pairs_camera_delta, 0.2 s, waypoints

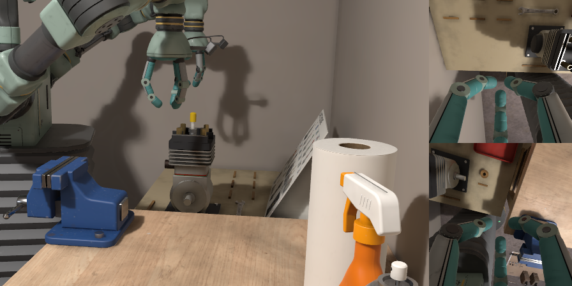R -98 -91 1128, -2 98 21, -35 19 -92, 29, tips 0 -23 146, 20 11 146, -20 11 147. L -65 -186 1574, -2 98 22, 44 20 -88, 14, tips 0 15 146, 13 -8 146, -13 -8 146. Base. Camera 494, 3 -98 -21

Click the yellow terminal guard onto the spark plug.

R: position x=-1 y=+0 z=-2 rotation rx=-0.3 ry=+0.0 rz=+0.1 thumb thumb_x=+0 thumb_y=+1 thumb_z=+0 index index_x=+0 index_y=+0 index_z=+0 middle middle_x=+0 middle_y=+0 middle_z=+0 | L: position x=+0 y=+0 z=+1 rotation rx=+0.0 ry=+0.2 rz=+0.3 grip=+1 thumb thumb_x=+0 thumb_y=+1 thumb_z=+0 index index_x=+1 index_y=+0 index_z=+0 middle middle_x=+0 middle_y=+0 middle_z=+0 | base forward=+0 left=+0 turn_left=+0.0
